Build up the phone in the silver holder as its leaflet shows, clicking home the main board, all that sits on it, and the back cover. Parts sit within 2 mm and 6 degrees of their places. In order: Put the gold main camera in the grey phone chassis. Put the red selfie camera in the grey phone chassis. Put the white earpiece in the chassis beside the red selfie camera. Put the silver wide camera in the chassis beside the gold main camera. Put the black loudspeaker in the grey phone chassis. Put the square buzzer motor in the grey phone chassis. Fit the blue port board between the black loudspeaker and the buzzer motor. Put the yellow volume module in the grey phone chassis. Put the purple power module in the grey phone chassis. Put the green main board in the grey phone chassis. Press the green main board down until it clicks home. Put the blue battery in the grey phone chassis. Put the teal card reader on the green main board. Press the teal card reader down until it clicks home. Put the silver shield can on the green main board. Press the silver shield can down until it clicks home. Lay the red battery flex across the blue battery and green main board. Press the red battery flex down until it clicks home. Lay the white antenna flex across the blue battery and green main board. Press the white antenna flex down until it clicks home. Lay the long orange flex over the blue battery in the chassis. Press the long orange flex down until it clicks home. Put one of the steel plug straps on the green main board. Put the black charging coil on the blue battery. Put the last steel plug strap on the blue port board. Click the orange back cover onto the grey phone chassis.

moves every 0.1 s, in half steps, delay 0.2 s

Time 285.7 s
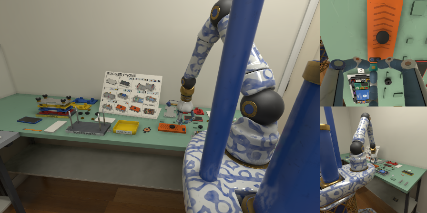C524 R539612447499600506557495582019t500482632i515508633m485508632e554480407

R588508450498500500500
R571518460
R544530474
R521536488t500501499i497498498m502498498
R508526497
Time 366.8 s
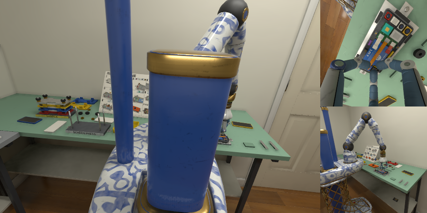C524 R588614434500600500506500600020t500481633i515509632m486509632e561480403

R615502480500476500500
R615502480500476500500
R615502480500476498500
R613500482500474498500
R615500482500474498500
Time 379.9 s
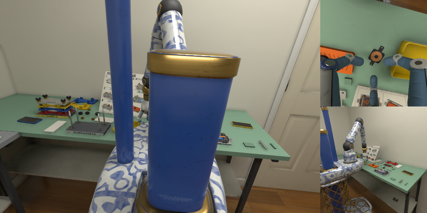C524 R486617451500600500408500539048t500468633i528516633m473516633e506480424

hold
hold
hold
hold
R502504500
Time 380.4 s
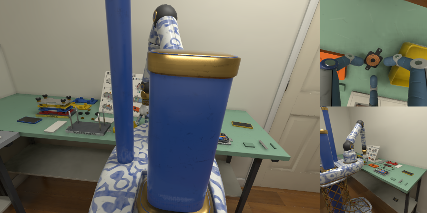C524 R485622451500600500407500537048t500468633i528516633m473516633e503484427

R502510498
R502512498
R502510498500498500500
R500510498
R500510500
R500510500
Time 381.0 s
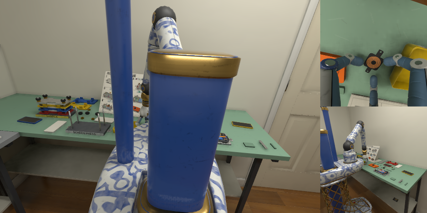C524 R485625451500600500407500537048t500468633i528516633m473516633e502485429

R500510500
R500510500
R500510500
R500512500
R500498500
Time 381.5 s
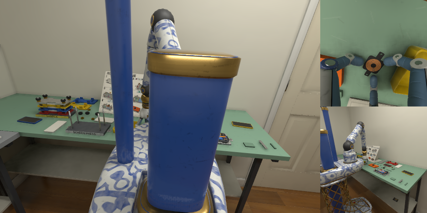C524 R485628451500600500407500537048t500468633i528516633m473516633e501487431

hold
hold
hold
hold
hold
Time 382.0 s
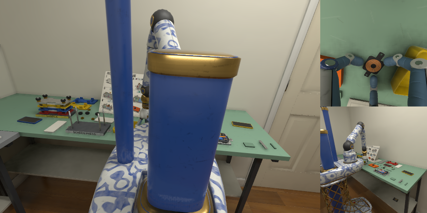C524 R485628451500600500407500537048t500468632i528516633m472516632e501487431

hold
R500502500
Rt500502500i498499500m502498500
Rt500505500i496497500m504497500
Rt500504500
R502502500i499499500m501499500
Rt500502500
Rt500503499i496498498m505498498
Rt500503499
hold
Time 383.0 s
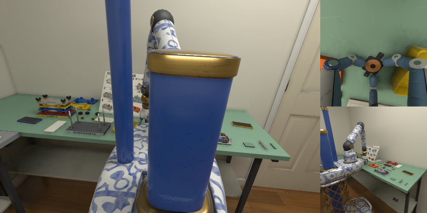C524 R485628451500600501407500537041t500474632i526514632m474514632e501488431

hold
R500480500498504500500
R504458500498510500500
R520438496500526500500
R539430492500544500500
R571446488500562500500i495499498
R599472483498576498500
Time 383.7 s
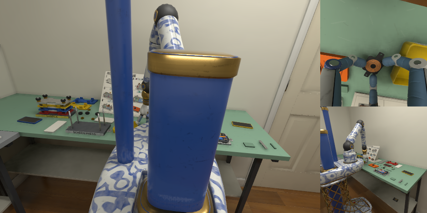C524 R487620450500600500411500545041t500474632i527514632m474514632e505482426

R609490482498582498500
R605496485500584500500
R599498483500584500500
R595500484498584498500
R593500484498584498500
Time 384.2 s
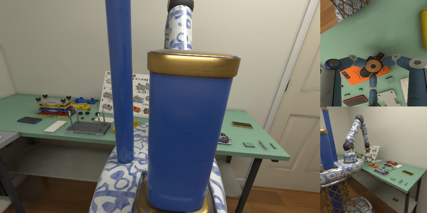C524 R511612447499600500459500591041t500474632i527514632m474513632e518474417

R591500484500582498500
R589500484500582498500
R589500484500582498500
R591500484500584498500m505499498
R595498484500584496500
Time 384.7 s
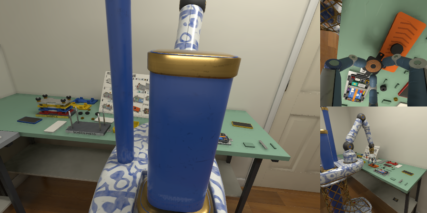C524 R535613442499600500534501594041t500474632i527514632m474514632e528474415

R599498483498582496500
R601500483500580498500i494500498
R607500482500580498500
R605502481500574498500
R593510484500560498500
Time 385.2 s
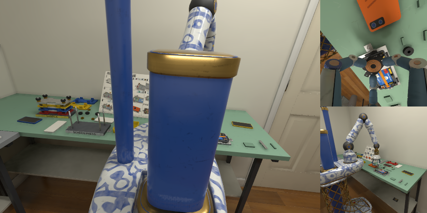C524 R561612438500600499590500543041t500474632i527514632m474514632e538476414

R577522485500544496500
R549534492500530496500
R522536496500516498500m505500498
R504524498
hold
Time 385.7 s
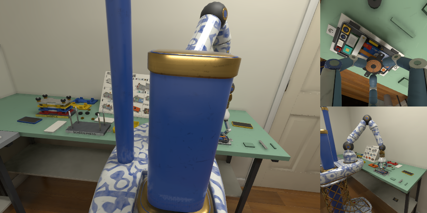C524 R583617435500600499600500494041t500475632i526515632m474514633e549482418

hold
hold
R500500502
hold
R497506506502500500500i495499498
R493510511
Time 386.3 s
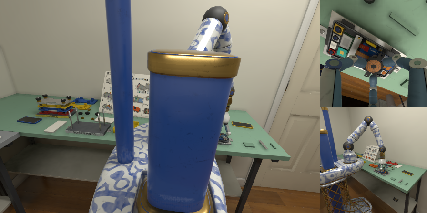C524 R584620434501600499600499492041t500475632i526515632m474514633e551484419

hold
Rm506500498
Rt500499500
Rt500501499i496498498m505498498
R500500500
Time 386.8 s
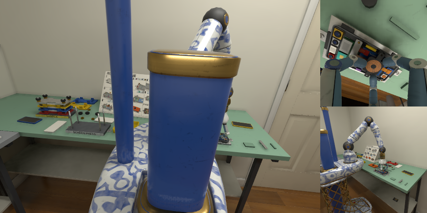C524 R583621436501600499600499492041t500475632i526515632m474514633e551485420

R500502500t500501500
R500504498
Ri495499499
hold
hold
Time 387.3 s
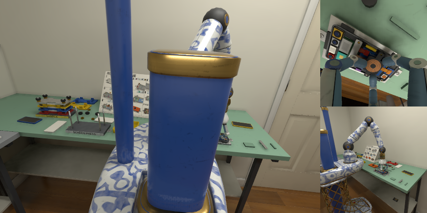C524 R583622436501600499600499492039t500476631i527514632m474513632e551485420

hold
R502502500
hold
R502504498
hold
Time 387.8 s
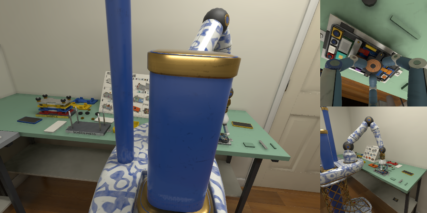C524 R583622436501600499600499492039t500476632i526514633m474513632e552486420

R500500500
hold
hold
hold
Rt500499500i496499498m503500498
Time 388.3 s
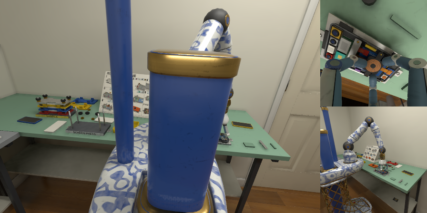C524 R583622436501600499600499492039t500476632i526514633m474513632e552486420

Rt500496500i499501499m501501499
Rt500493501i501502500m499503500
Rt500494501m498503500
Ri501502501m498502501
Ri501501500
hold
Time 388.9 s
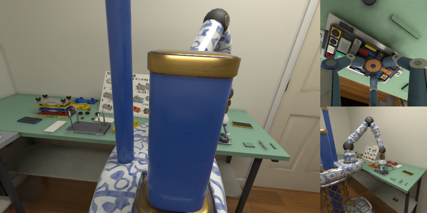C524 R583622436501600499600499492046t500469632i527515632m473516632e552486420

hold
R502478500t500503500i496498500m503498500
R510456497t500504500m504498500
R537450491i496498500m504498500
R569460488t500504500i496497500m505497500
R597478483t500501500i500499500m501499500
R610494478t500503499i497498499m503498498
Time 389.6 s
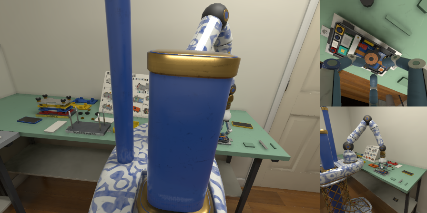C524 R587615435501600500600499492040t500472633i524514633m475514633e550482417

R616500476t500501500i498499500m502499500
R616500476500502500500t500500499i499500500m502499500
R614500478t500502499i497498498m504498498
R616500478t500499500i499500500m501500500
R610502478t500502500i497499499m503499499
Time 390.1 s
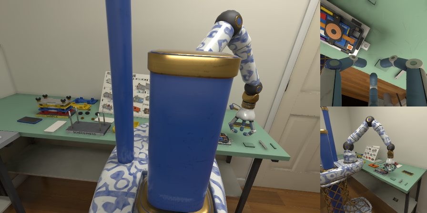C524 R615612429500600499600500492033t500475632i521512632m479512632e563489414

R603506481t500501501i500500501m499501501
R585518484t500501500i499499500m501499500
R563532488t500501501i501500501m498500501
R536540493m499500501
R512538499502500500500
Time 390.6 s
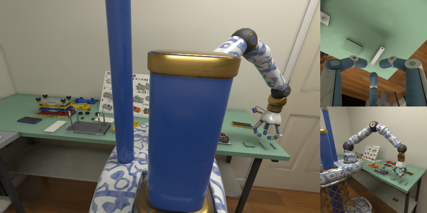C524 R643614424499600499600501492029t500476632i519511632m481511632e579503411

R500524500
hold
R500500500500500498500
hold
R498500502
